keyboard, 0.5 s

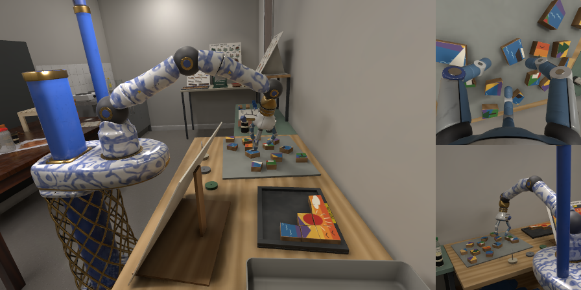R 161 354 956, -14 94 32, 46 -22 86, 68, tips 0 -42 147, 36 20 146, -37 21 146. Base. Camera 448, -2 35 94, 100 6 0

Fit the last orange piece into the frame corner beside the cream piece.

> a31 f7 w85 k1 q35 j1 x1
